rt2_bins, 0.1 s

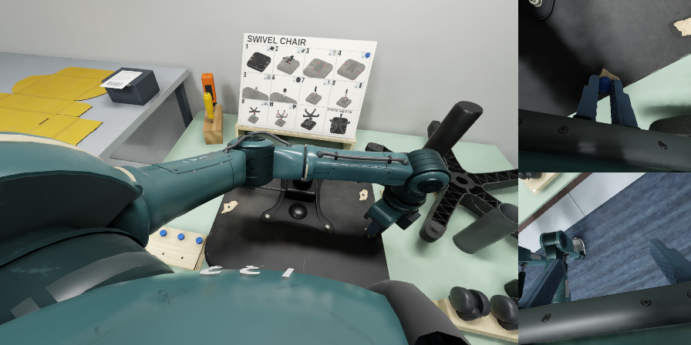R 267 -422 251, -1 0 -100, 0 -100 0, 110. L 460 -67 102, 0 0 -100, 91 -42 0, 16. Base. Head 32 48. Camera 97 41 586, 57 35 -74, 52 -85 0

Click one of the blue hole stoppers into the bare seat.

0 128 128 128 128 128 128 0 128 128 125 128 128 128 255 128 128 128 128 128
